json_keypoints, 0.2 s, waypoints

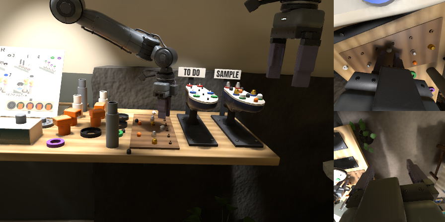R 525 -101 285, 0 0 -100, 0 -100 0, 94. L 321 323 69, 2 -1 -100, -49 -87 -1, 26. Base. Camera 239 -600 345, 10 96 -27, 99 -8 6
{"right": {"points": [524.7, -100.6, 405.5, 524.7, -43.6, 285.5, 524.7, -157.6, 285.5]}, "left": {"points": [318.0, 324.4, 188.8, 309.7, 303.5, 68.7, 332.3, 343.5, 69.0]}, "base": [0.0, 0.0, 0.000]}

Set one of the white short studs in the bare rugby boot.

{"right": {"points": [524.9, -100.6, 405.5, 524.9, -43.6, 285.5, 524.9, -157.6, 285.6]}, "left": {"points": [319.2, 323.9, 175.9, 307.9, 304.2, 55.8, 330.5, 344.2, 55.9]}}
